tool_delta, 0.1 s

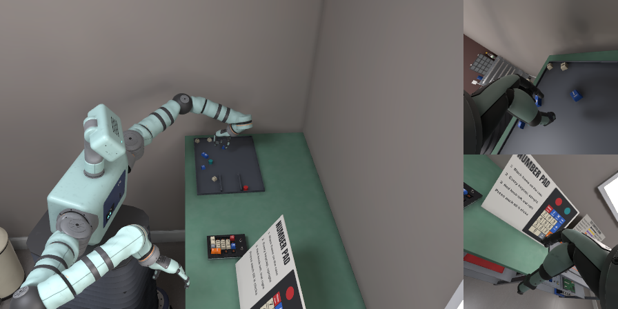R -150 1107 751, 0 100 0, 98 0 -21, 81, tips 13 -10 103, 18 89 104, 3 90 105. L -16 1274 1616, -7 100 0, 96 7 -28, 22, tips 13 -15 104, 13 -63 105, 5 -37 62. Camera 1331, 2 63 77, 100 -3 0

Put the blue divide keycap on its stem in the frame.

R500500500500500500500t500500500 L539502500500503515500t500500500m500500500
